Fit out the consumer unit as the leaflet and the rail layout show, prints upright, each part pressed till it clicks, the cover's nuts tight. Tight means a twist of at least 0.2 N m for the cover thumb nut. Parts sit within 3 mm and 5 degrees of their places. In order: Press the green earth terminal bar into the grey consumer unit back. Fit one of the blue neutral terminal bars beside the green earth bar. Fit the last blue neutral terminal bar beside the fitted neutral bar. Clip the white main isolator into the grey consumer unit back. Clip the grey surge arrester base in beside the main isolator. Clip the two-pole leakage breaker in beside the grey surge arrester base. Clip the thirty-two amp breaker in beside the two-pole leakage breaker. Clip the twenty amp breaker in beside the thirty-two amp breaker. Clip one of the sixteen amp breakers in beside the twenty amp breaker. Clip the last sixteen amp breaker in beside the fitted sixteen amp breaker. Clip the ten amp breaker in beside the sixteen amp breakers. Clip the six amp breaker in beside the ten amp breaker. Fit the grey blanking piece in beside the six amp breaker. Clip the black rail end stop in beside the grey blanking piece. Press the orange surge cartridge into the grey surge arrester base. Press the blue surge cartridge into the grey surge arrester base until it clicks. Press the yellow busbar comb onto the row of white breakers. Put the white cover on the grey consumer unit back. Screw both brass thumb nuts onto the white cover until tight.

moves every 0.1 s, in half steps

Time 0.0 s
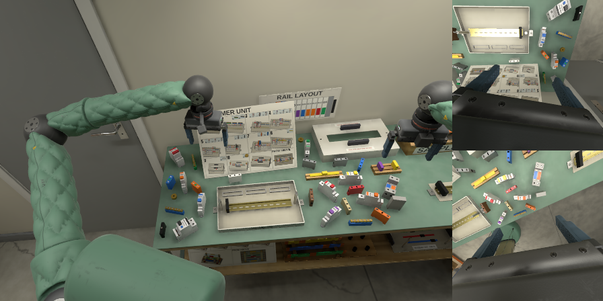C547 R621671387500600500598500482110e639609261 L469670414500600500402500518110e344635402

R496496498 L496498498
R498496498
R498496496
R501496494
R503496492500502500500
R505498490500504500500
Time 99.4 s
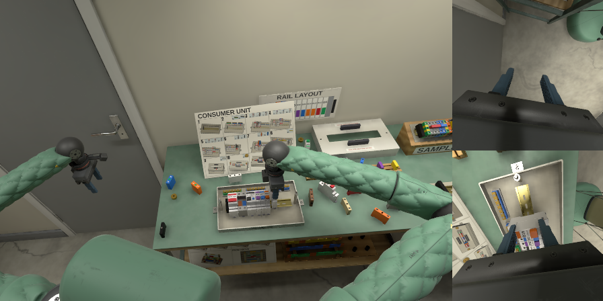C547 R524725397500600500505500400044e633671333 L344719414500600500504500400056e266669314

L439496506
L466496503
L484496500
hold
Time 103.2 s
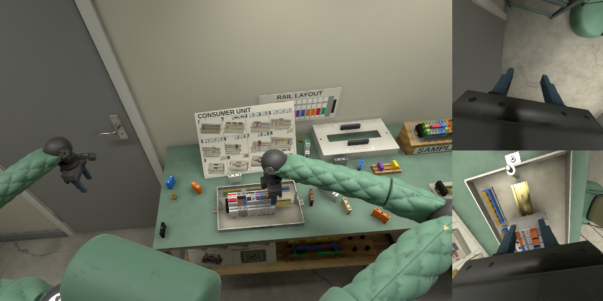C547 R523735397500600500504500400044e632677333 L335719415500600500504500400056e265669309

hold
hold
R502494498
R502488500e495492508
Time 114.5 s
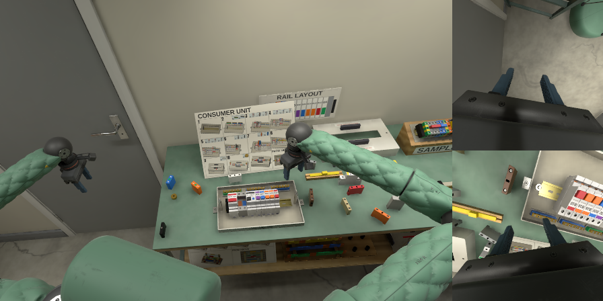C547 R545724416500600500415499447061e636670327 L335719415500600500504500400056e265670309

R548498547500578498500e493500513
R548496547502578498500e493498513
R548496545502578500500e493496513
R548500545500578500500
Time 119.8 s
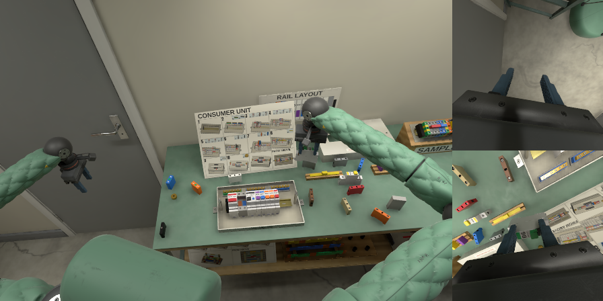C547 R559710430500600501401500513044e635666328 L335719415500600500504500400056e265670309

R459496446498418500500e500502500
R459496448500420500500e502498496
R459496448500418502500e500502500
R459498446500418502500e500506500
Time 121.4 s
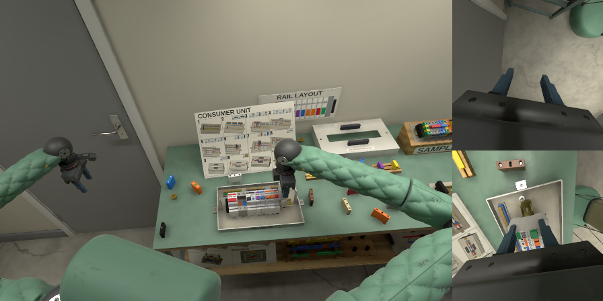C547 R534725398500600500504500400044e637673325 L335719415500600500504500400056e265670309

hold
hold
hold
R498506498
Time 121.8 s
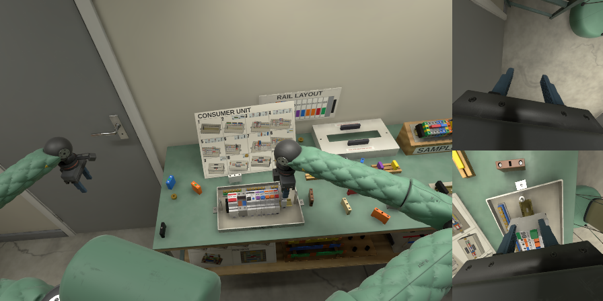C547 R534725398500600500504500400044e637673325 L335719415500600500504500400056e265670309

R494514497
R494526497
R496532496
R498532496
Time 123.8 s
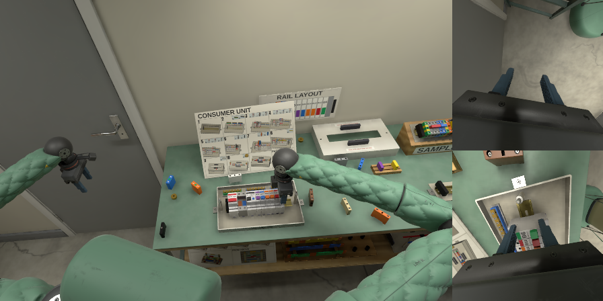C547 R532735398500600500504500400044e636677326 L335719415500600500504500400056e265670309

hold
R500492498500498500512
hold
R500492498500500500500
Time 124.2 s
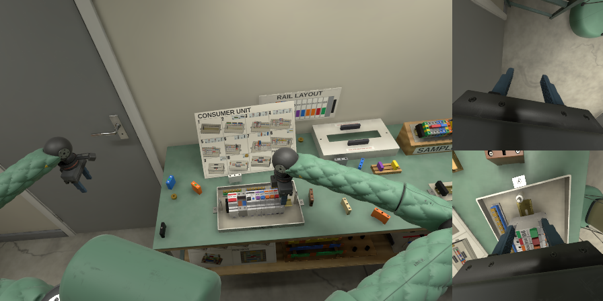C547 R532734398500600500505500400056e636677326 L335719415500600500504500400056e265670309

hold
R504498498
R504488498
R502474496
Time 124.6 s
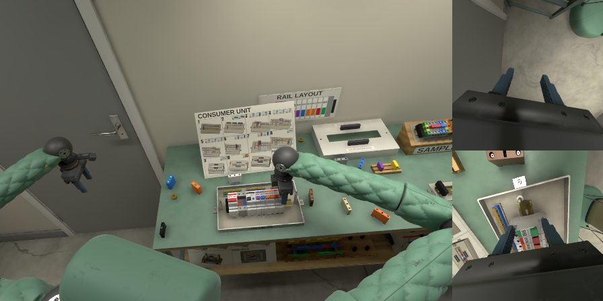C547 R532733398500600500504500400056e636677326 L335719415500600500504500400056e265670309

R502456496
R506448497500502500505
R520460496500510500500
R539482492500520500500e515488473
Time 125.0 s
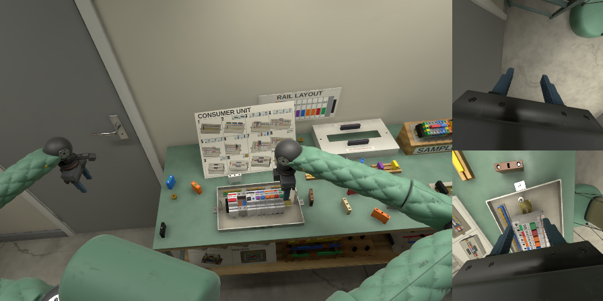C547 R535724397500600500499500400061e637673324 L335719415500600500504500400056e265670309

R567494490500532500500
R592498487500544500500
R612498485500554500500
R620498484500558500500
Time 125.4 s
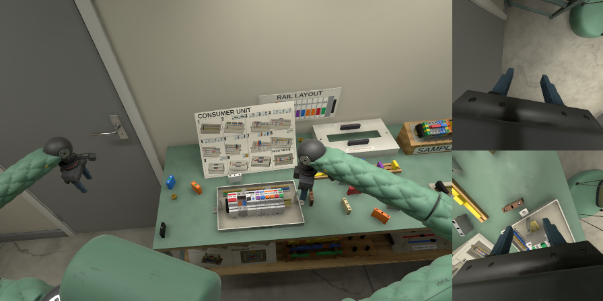C547 R555724395500600500466500406061e644672309 L335719415500600500504500400056e265670309

R624498484500562500500e529494410
R622500482500560500500
R626498482500562498500
R626498482500562498500
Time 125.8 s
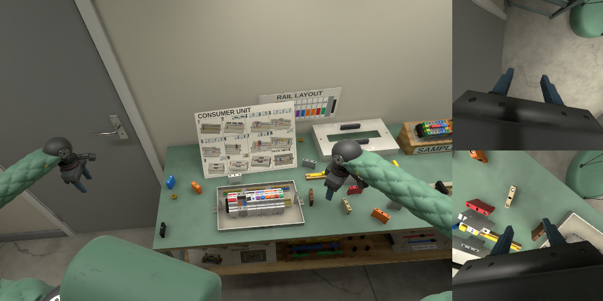C547 R582724392500600500428500431061e650671289 L335719415500600500504500400056e265670309

R624498484500560500500
R622500484500560500500
R624498484500562498500
R624498484500562498500e507490448
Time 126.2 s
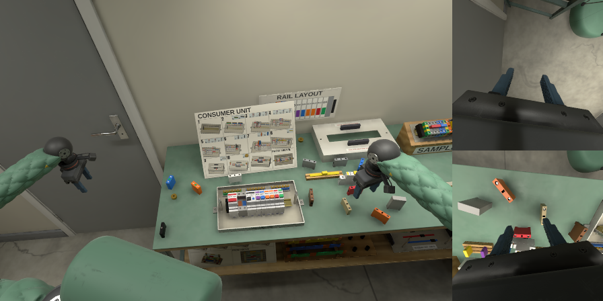C547 R608724390500600500405500470061e653671273 L335719415500600500504500400056e265670309

R620498484500558500500
R618496485502556500500
R604498486500552498500
R584498488500542498500
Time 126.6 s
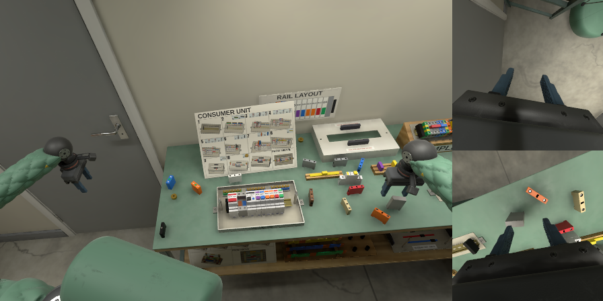C547 R630724387499600500400499506061e653670263 L335719415500600500504500400056e265670309

R555498491500528498500
R535498493500518498500
R514500497
R504504498
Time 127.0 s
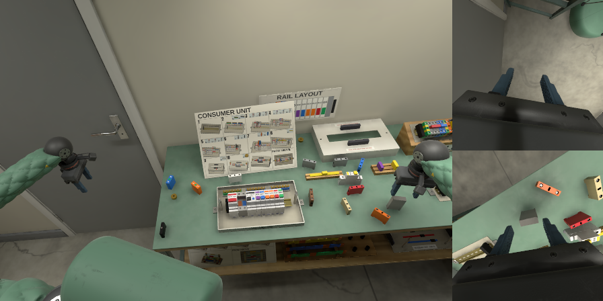C547 R638725386500600500402500521061e653670261 L335719415500600500504500400056e265670309

R500502498500500500500
hold
hold
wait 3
R496498500
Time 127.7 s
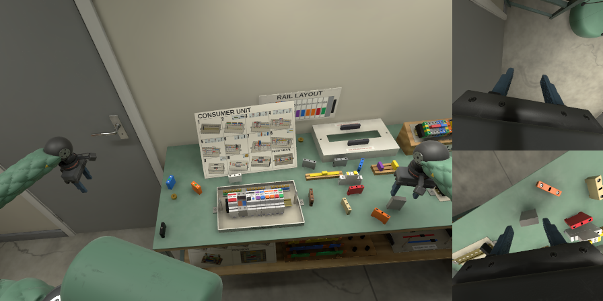C547 R639725386500600500402500521061e653670261 L335719415500600500504500400056e265670309

hold
hold
hold
R498506498
R496518498
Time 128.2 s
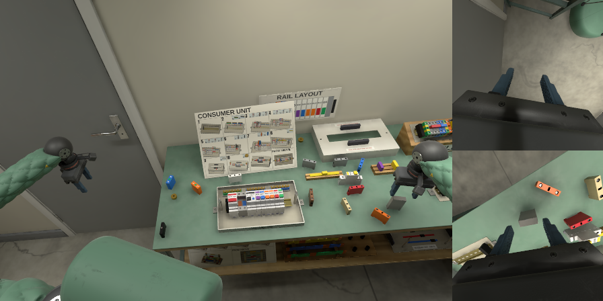C547 R638726387500600500402500521061e653670261 L335719415500600500504500400056e265670309

R496538500
R498552500
R498546500
R498528498502500500460
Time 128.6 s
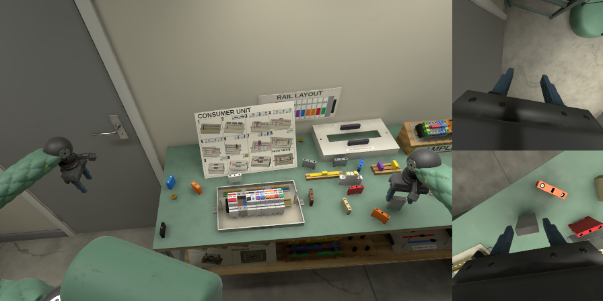C547 R638734387500600499402500521061e653672262 L335719415500600500504500400056e265670309

R498510498502500500460
R500500496500500500460
R500498498
R500498498500500500460
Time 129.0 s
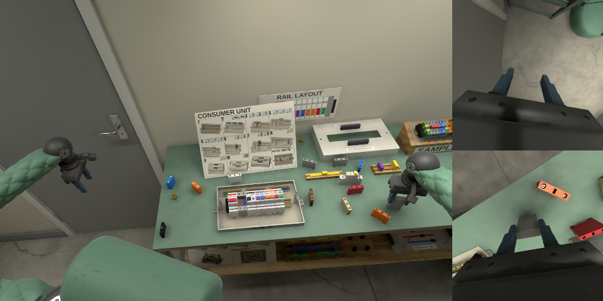C547 R637737387500600500402500521044e653672261 L335719415500600500504500400056e265670309

R500498500500500500490
R500496498500500500490
R498488498500500500490
R498474498
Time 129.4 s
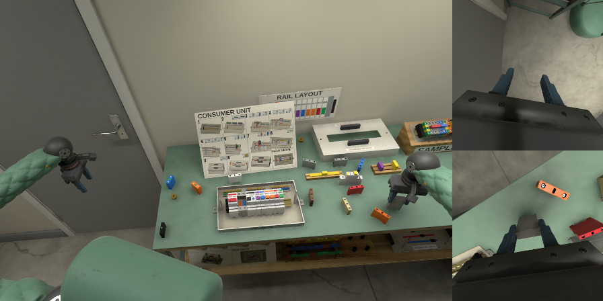C547 R637736387500600500402500521044e653672261 L335719415500600500504500400056e265670309

R494444499500498500500
R488416501500494500500
R468400503500484500500
R445402505500472500500e499484528 Le503500510
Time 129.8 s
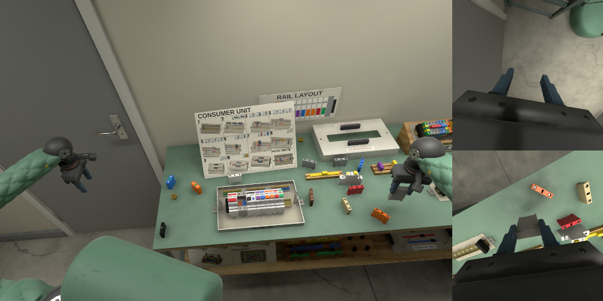C547 R633719387500600500401500513044e653670262 L335719414500600500504500400056e265670309

R415424508500456500500e500486538
R396452512500446500500e499492548
R382476513500438500500e496496558
R378490514500436502500
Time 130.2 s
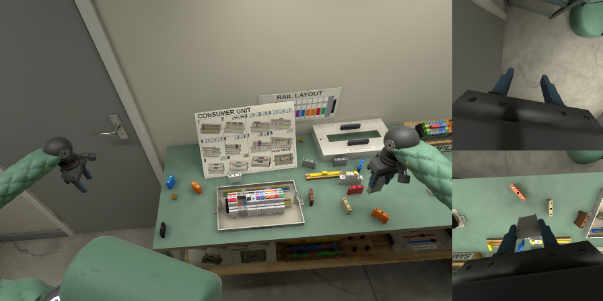C547 R610710390501600500404501472044e653668270 L335719415500600500504500400056e265670309

R378498512500436502500
R374500514500434500500
R376498514500434500500
R376498514500436502500e485496589 Le503500510
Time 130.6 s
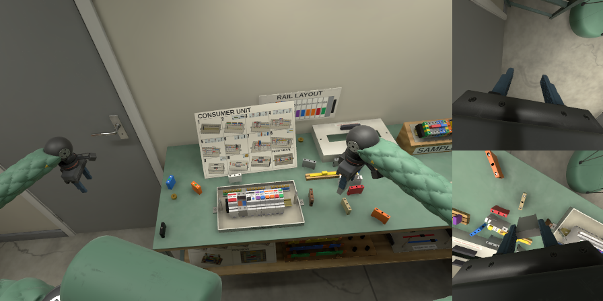C547 R583710393501600500429500430044e651669285 L335719415500600500504500400056e265670309

R376498512500434502500
R376496512500434500500
R376498512500434500500
R380500512500436502500e464500605
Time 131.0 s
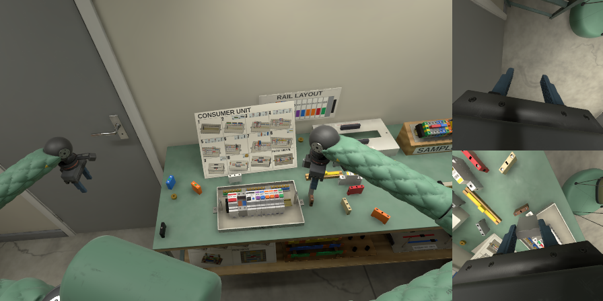C547 R557710396501600500470500404044e646668304 L335719415500600500504500400056e265670309

R394502512500444502500e465500595
R413506510500454502500e466504581
R435526504500466502500e474512560
R462544500500478500500
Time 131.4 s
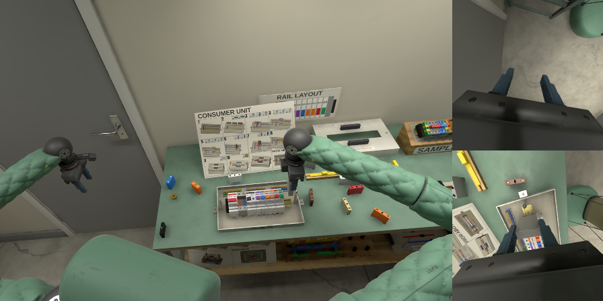C547 R540713398500600500499500400044e640668320 L335719415500600500504500400056e265670309

R484554498500488500500
R496554500
R500540498
R502520498
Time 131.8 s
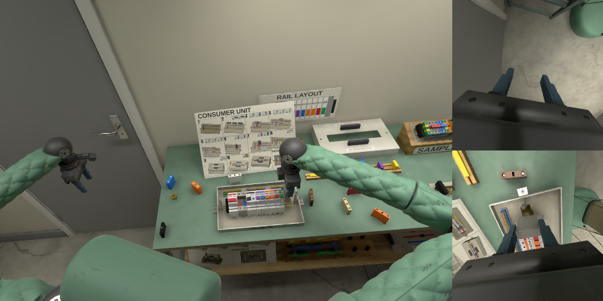C547 R538724398500600499504499400044e639673322 L335719415500600500504500400056e265670309

R502508498
hold
hold
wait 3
R504496496
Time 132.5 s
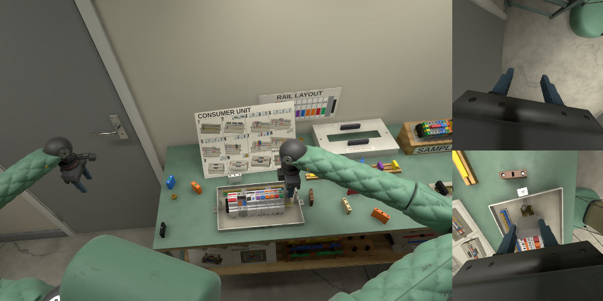C547 R538725398500600499504499400044e639674322 L335719415500600500504500400056e265670309

hold
hold
hold
R498506498
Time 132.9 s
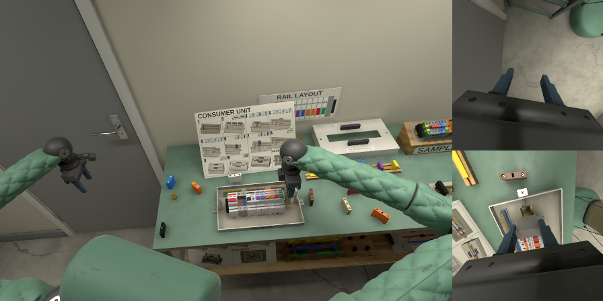C547 R538725398500600500504500400044e639674322 L335719415500600500504500400056e265670309

R494516499
R492526499
R494532497
R498534498
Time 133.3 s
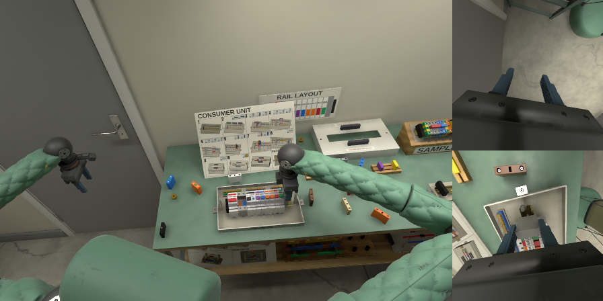C547 R537731398500600499504499400044e638676323 L335719415500600500504500400056e265670309

R502528498
R502524496
R500520496
R500518496
